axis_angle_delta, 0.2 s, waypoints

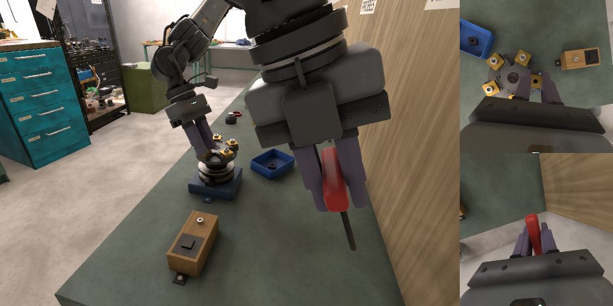R 576 -219 278, 41 2 -91, 91 -1 41, 21. L 329 55 145, 46 -15 -87, -31 -95 0, 24. Base. Camera 526 -423 424, -24 84 -50, 96 28 1

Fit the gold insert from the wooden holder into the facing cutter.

right position: 0.0 0.0 0.0; gripper: 0.0
left position: 0.0 0.0 -0.3; rotation: 0.06 0.50 -0.87 0.1; gripper: 0.0
base: 0.0 0.0 0.0
